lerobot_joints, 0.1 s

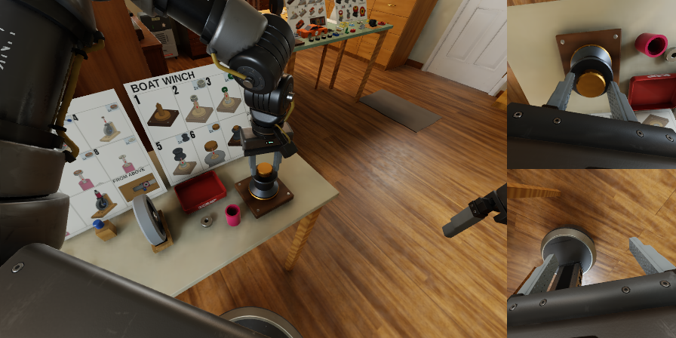R joints 127 52 -107 134 -84 25 170, 392 -324 939, 0 0 -100, 0 -100 0, 110. L joints 130 9 -129 112 -47 25 -140, 474 107 895, 0 0 -100, -52 86 0, 51. Torso joints 593. Base. Head 18 48. Camera 125 24 1287, 64 21 -74, 31 -95 0
{"right_j1.pos": 127.5, "right_j2.pos": 51.6, "right_j3.pos": -107.1, "right_j4.pos": 133.6, "right_j5.pos": -83.7, "right_j6.pos": 25.3, "right_j7.pos": 169.9, "right_grip.pos": 100, "left_j1.pos": 129.6, "left_j2.pos": 8.9, "left_j3.pos": -129.3, "left_j4.pos": 112.2, "left_j5.pos": -46.8, "left_j6.pos": 25.3, "left_j7.pos": -139.5, "left_grip.pos": 47, "t1.pos": 592.5, "forward.pos": 0.0, "left.pos": 0.0, "turn_left.pos": 0.0, "pan.pos": 18.0, "tilt.pos": 48.0}

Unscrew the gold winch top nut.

{"right_j1.pos": 127.5, "right_j2.pos": 51.6, "right_j3.pos": -107.1, "right_j4.pos": 133.5, "right_j5.pos": -83.7, "right_j6.pos": 25.3, "right_j7.pos": 169.9, "right_grip.pos": 100, "left_j1.pos": 130.1, "left_j2.pos": 8.5, "left_j3.pos": -130.1, "left_j4.pos": 112.2, "left_j5.pos": -45.7, "left_j6.pos": 25.4, "left_j7.pos": -151.8, "left_grip.pos": 47, "t1.pos": 592.5, "forward.pos": 0.0, "left.pos": 0.0, "turn_left.pos": 0.0, "pan.pos": 17.9, "tilt.pos": 48.0}
